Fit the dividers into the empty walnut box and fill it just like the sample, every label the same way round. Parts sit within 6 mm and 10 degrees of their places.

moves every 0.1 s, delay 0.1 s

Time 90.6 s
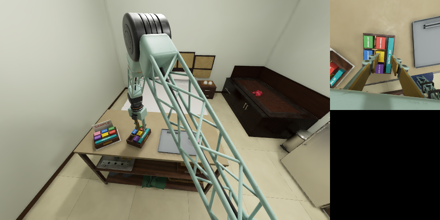C538 R455684412500600500588500453049e493506347

R562497492499518500500
R563499492499518499500
R562499491499518498500
R562500491498518498500
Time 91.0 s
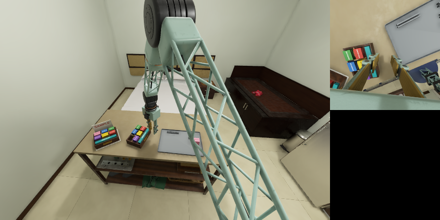C538 R482682409498600501572502431049e510499348

R562501492498518499500
R562500492499518499500
R563500491499518498500
R562500491499518498500
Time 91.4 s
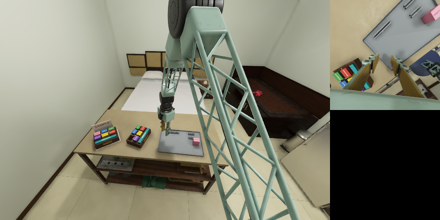C538 R509682405498600500550501413049e528494350

R562501492499518498500
R562500492499518498500
R562501492499518498500
R562501491499518498500
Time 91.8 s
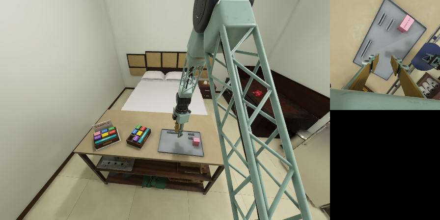C538 R537682402498600500524501403049e546491350

R561502492499518498500
R558505492499517498500
R549510494499514498500
R537514496500511497500
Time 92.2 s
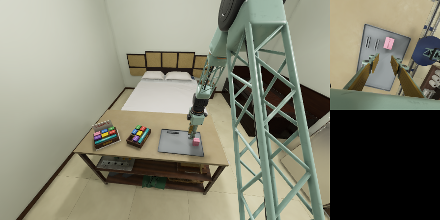C538 R562684398497600500498500400049e564492351

R522515498500506497500
R509514499500502498500
R503508500500501498500
hold
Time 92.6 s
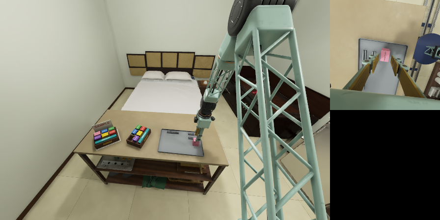C538 R571690397498600500489500401049e568496354

hold
hold
R499507501
R499513501
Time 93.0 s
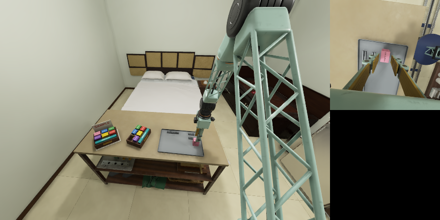C538 R571690397500600500489500401049e567496355

R499515501
R500510500
R500505500
hold
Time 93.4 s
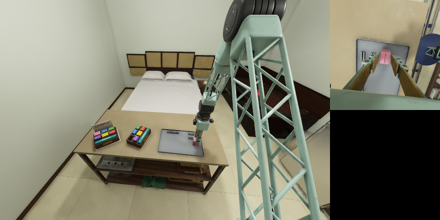C538 R571696397500600500489500401049e567500358

hold
R500499499500500500483
R500500500
hold
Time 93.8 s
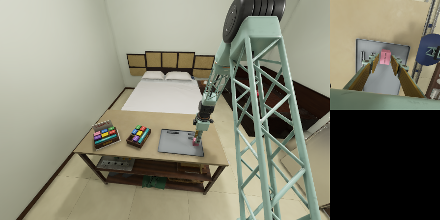C538 R571696397500600500489500401045e567500358

hold
hold
hold
R500489500
R499477500
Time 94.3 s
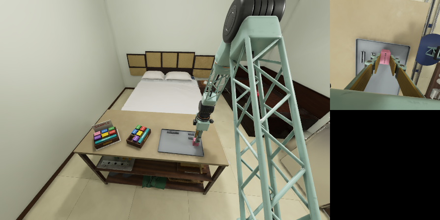C538 R571695397500600500489500401037e567499357

R491463500500498500500
R481458501499495500500
R465460501498491499500
R452469503499488500500
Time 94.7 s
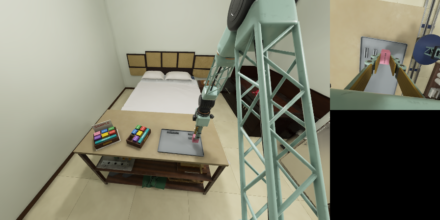C538 R565679398500600501494501400037e560486346

R443479504499486500500
R440485503499484501500
R438490504500484502500
R439494503500484502500
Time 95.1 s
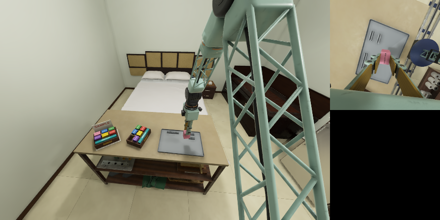C538 R540670399502600500517500401037e543483340

R438497504499484502500
R438499504499484502500
R438500503500484502500
R438500503500484502500
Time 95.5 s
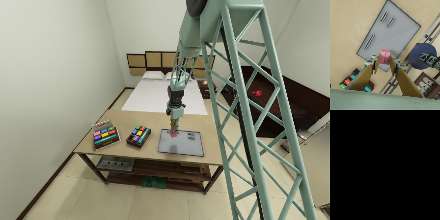C538 R513669400502600499540498408037e526485339

R438501504500484502500
R438502503500484502500
R438501503500484503500
R438500503500484503500
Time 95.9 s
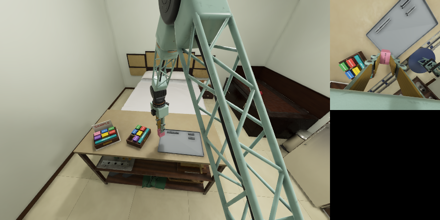C538 R487669402502600500561498421037e510489338

R438501504500484502500
R437501504500484502500
R437501504501484502500
R438502503501484503500
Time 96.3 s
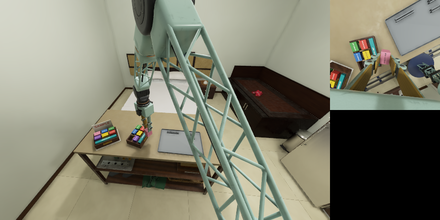C538 R459668403502600499578498438037e494495337

R440503503501485503500
R444505503500486502500
R452510503500488502500
R463514502501490502500
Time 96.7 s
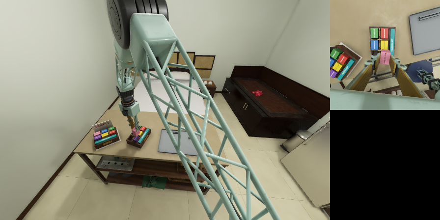C538 R434670404502600499590498457037e480504337

R478515502501494502500
R490513501
R498508501
R500503500
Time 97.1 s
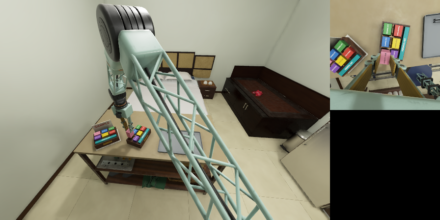C538 R426675405501600500593499464037e476508338

R500500500500499501500
hold
hold
R501510502500501500500
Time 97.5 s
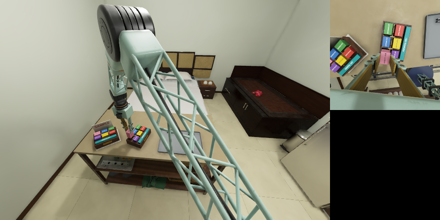C538 R426676405500600500593500465037e476508338

R502520504
R501528504
R499528502
R499527501
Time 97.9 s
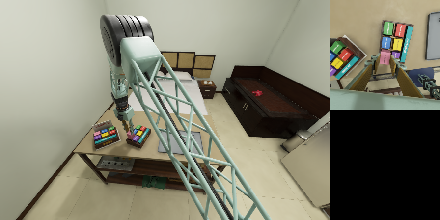C538 R426685406501600499593499464037e474515343

R499523501
R500517501
R500511501501500500510
R500505501501500500504
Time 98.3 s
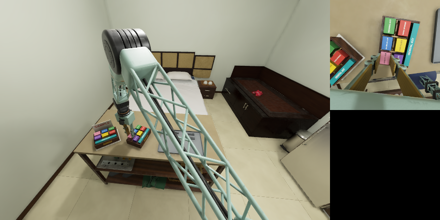C538 R426694406500600499593499464037e472520345

hold
hold
hold
hold
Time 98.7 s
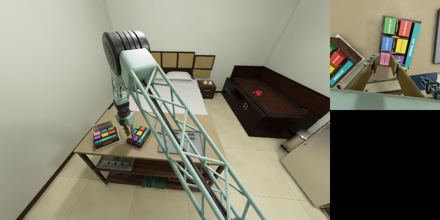C538 R426695406500600500593500464041e472520345

hold
R500491500
R500480500500500500540
R501465499500500500540
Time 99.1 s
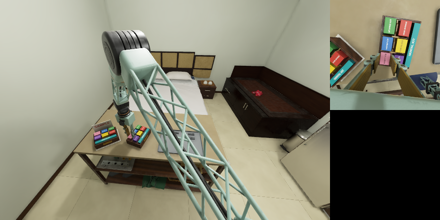C538 R426692406500600500593500464041e473517343

R500455500500500500540
R500451500499500500540
R500453500499500500540
R500460500499500499531
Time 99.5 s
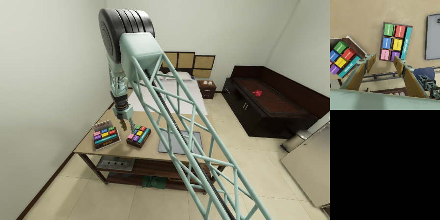C538 R426673406499600501593501464087e478505336

R500468500
R500479501
R500487501
R499494500
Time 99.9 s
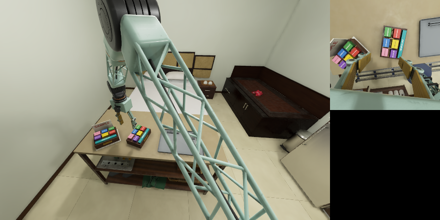C538 R426660406500600501593500464111e481500333

hold
hold
hold
hold
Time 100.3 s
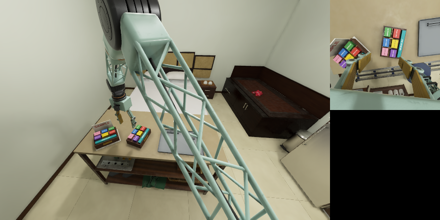C538 R426659406500600500593500464111e481500333

hold
hold
hold
hold
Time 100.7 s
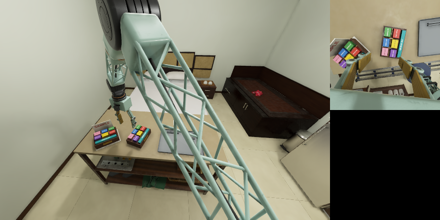C538 R426659406500600500593500464111e481500333

hold
hold
hold
hold
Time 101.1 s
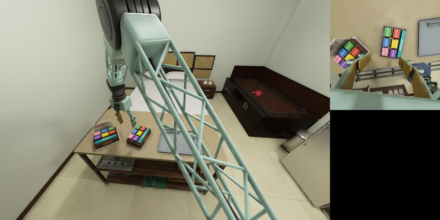C538 R426659406500600500593500464111e481500333

done
